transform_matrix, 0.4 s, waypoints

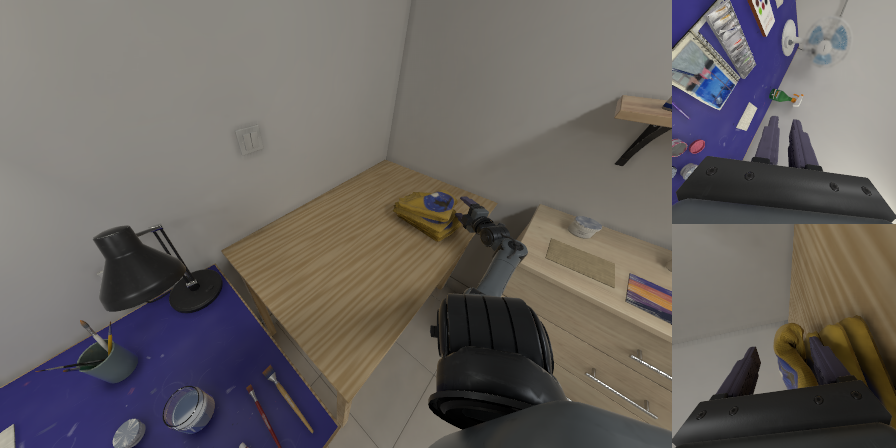R -90 -965 103, 38 -91 -15, -6 13 -99, 70. L 543 321 306, 89 20 -41, 40 9 91, 18. Base. Head -72 42. Camera 186 -79 689, 23 -71 -67, -95 -31 0
right matrix: -0.922 -0.061 0.383 -0.090 -0.388 0.132 -0.912 -0.965 0.005 -0.989 -0.145 0.103; gripper: 0.070
left matrix: -0.223 0.397 0.890 0.543 0.975 0.091 0.203 0.321 0.000 0.913 -0.407 0.306; gripper: 0.018
base: 0.000 0.000 0.000
head: -1.255 0.734

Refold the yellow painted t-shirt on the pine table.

right matrix: -0.922 -0.054 0.383 -0.075 -0.387 0.133 -0.913 -0.975 -0.002 -0.990 -0.144 0.101
left matrix: -0.223 0.396 0.891 0.543 0.975 0.091 0.203 0.321 0.000 0.914 -0.407 0.306
head: -1.253 0.734
